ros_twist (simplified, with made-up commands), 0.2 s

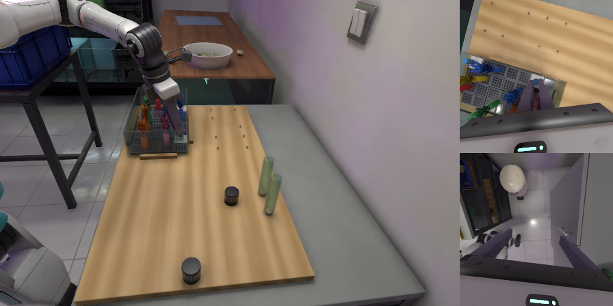R 460 -420 233, 0 0 -100, 0 -100 0, 128. L 364 452 73, 21 16 -96, 60 -80 0, 13. Base. Camera 542 -206 486, -3 81 -59, 100 8 6

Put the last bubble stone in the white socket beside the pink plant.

right_twist: {linear: {x: 0.000, y: 0.000, z: 0.000}, angular: {x: 0.00, y: 0.00, z: 0.00}}
right_gripper: {position: 0.128}
left_twist: {linear: {x: 0.000, y: 0.000, z: -0.020}, angular: {x: -0.04, y: -0.01, z: 0.00}}
left_gripper: {position: 0.024}
cmd_vel: {linear: {x: 0.000, y: 0.000}, angular: {z: 0.00}}
